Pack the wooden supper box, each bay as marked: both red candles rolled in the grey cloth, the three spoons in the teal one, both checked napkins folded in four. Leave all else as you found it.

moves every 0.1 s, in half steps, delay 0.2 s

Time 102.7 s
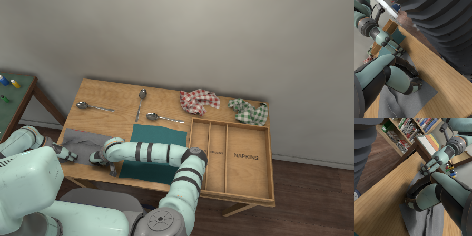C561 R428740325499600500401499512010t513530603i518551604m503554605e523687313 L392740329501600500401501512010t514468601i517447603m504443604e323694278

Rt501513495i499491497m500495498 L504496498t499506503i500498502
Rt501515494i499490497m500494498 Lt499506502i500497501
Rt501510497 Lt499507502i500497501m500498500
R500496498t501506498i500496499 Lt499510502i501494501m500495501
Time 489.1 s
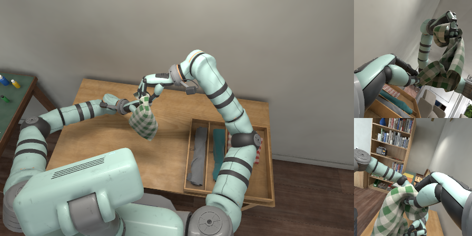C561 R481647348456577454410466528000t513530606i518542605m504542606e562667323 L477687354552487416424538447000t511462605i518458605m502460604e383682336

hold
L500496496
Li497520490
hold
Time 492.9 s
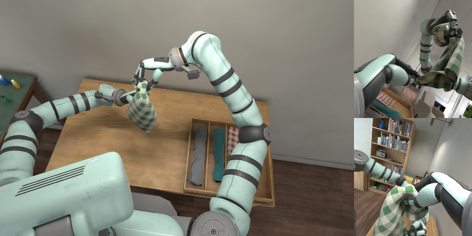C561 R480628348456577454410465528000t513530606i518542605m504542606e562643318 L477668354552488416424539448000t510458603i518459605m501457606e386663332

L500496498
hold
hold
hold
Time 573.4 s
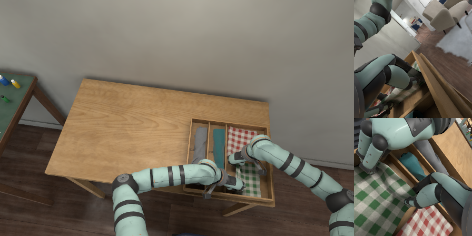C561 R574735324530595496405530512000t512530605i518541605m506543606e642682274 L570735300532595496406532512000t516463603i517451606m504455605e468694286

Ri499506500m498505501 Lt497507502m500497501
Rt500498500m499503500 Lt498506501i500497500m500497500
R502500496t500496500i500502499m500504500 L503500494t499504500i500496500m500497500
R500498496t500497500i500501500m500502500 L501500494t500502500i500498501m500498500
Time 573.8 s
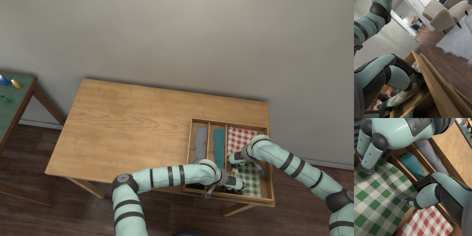C561 R573735324530595496405530512006t512531604i518550606m503549606e642682274 L570735299532595496406532512006t513470605i518452605m504451605e468694286

Rt500494500i500505500m500505500 L501498492t500504500i500495501m500495501
R500498498t500497500i500502500m500502500 L501498492t500502500i500498500m500497500
R498496498t500494500i500506500m500506500 L501498492t500506500i500494500m500494500
Rt500498500i500502500m500502500 L501498492t500501500i500499500m500499500
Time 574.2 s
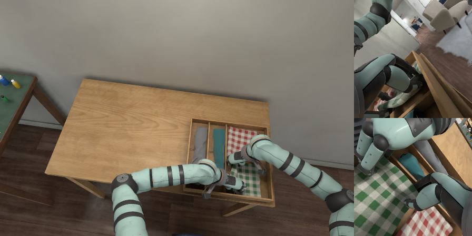C561 R573734324530595496405530512014t512526604i518553605m503553605e642681274 L570734300532595496406532512014t512474605i518447606m504447605e467693286

R498498496t500493500i500507500m500506500 L499498494t500506500i500494500m500494500
R498496498t500498500i500502500m500502500 L499496494t500502500i500499500m500499500
R496494498502500502500t500495500i500505500m500505500 L497494494500500504500t500506500i500495500m500495500
R492492497502500504500t501498500i500501500m500502500 L495494493499500506500t500501500i500499500m500499500
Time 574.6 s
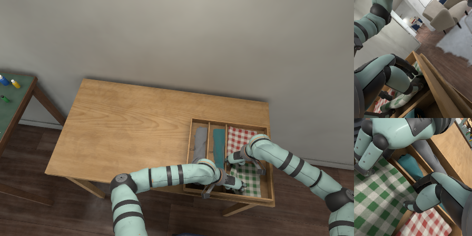C561 R572734324530595496405530512024t512521604i518558605m503558605e641681275 L569734300532595496406532512022t512478605i518443605m504443605e466693286

R488488499501500506500t501496500i500504500m500504500 L493490493501500506500t501504500i500496500m500496500
R486486499501500506500t500498500i500502500m500501500 L488486495501500508500t501501500i500499500m500499500
R486484499501500506500t500497500i500503500m500502500 L486484495501500508500t500503500i500496500m500497500
R488480499501500508500m500502500 L486482495501500508500t500501500i500499500m500499500
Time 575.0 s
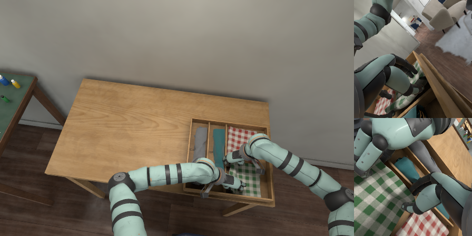C561 R570732325528596497405528512030t513518604i518560605m503561605e641681275 L567732300529596496405530512028t512481605i518440605m503440605e465691287

R490472497501500510500t500496500i500504500m500504500 L486474495501500510500t500505500i500495500m500495500
R494464495501502512500t500498500i500502500m500502500 L488464497501500514500t500502500i500499500m500499500
R500456496501502514500t500495500i500504500m500505500 L488458497501502516500t500506500i500495500m500495500
R504452498503502514500t500498500i500501500m500502500 L484454497503500514500t500501500i500499500m500499500
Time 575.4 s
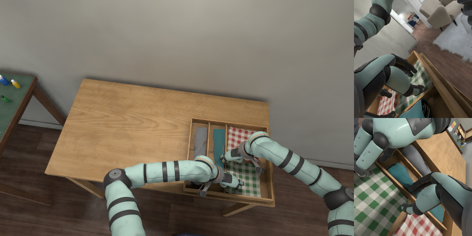C561 R566726325521598497403521512037t513515604i518564605m503564605e641679276 L562726301523597497403523512035t513485605i518436606m503436605e462682290

R508454499503508512500t500495500i500504500m500504500 L480452496501500508500t500505500i500495500m500495500
R518454498501516508500t500498500i500502500m500501500 L476454498t500501500i500499500m500499500
R530452499501522506500t500496500i500504500m500504500 L472454501t500505500i500495500m500495500
R542452502503524506500t500499500i500502500m500501500 L468454503t500502500i500499500m500499500
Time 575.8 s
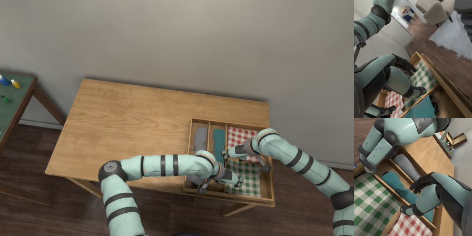C561 R567716325512599498402512517044t512511604i518567605m503568605e646676274 L557715301516599498402516512042t513488605i518433606m503433605e459672292

R552452503501524508500t500496500i500504500m500504500 L468454503t500505500i500495500m500495500
R558454501501522508500t500498500i500501500m501501500 L468456503t500502500i500498500m500498500
R558458501501522506500t500496500i500504500m501504500 L470460503t500504500i500496500m500496500
R554464503501522506500t500498500i500501500m500502500 L472464503
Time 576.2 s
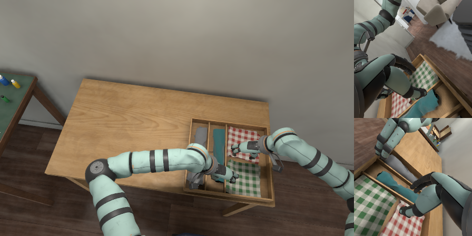C561 R576705326507600498406507534050t512508604i518571605m503571605e656670269 L549705303516599498402516513050t512492605i518429606m503429605e451664289

R544470502503522508500t500496500i500504500m500504500 L478470504t500504500i500496500m500496500
R534478499503522508500 L484478503
R522488498502514504500 L494488499
hold
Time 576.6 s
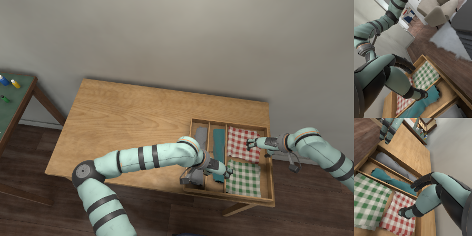C561 R586697327501600500413501550057t512505604i518574605m503574605e664666263 L542697305516599498402516513057t512495605i518425606m503425605e446659286

hold
hold
hold
hold
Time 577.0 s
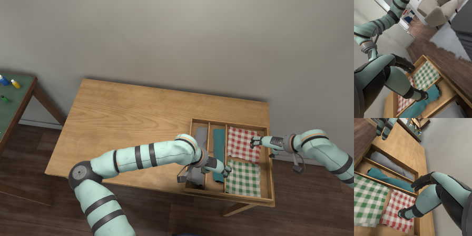C561 R587696327501600500415500553059t512503604i518575605m504575605e664666262 L541696305515599498402516513059t512497605i518424606m503424605e446659286

hold
R505500494 L507502493
hold
hold
hold
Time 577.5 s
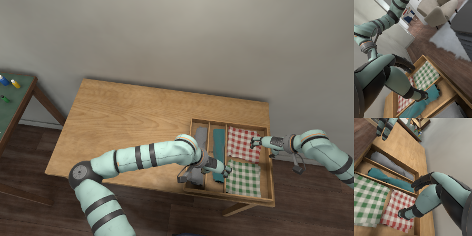C561 R587696327501600500415501553059t512503604i518575605m504575605e664666262 L541696305515599498402515513059t512497605i518424606m503424605e446659286

hold
hold
hold
hold
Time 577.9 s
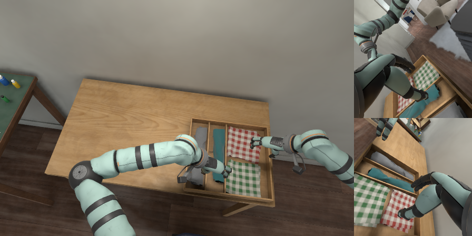C561 R587696327501600500415501553059t512503604i518575605m504575605e664666262 L541696305515599498402516513059t512497605i518424606m503424605e446659286

hold
hold
hold
hold
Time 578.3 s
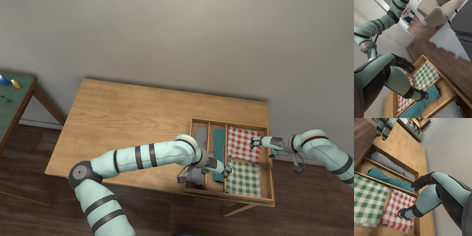C561 R587696327501600500415501553059t512503604i518575605m504575605e664666262 L541696305515599498402516513059t512497605i518424606m503424605e446659286

done
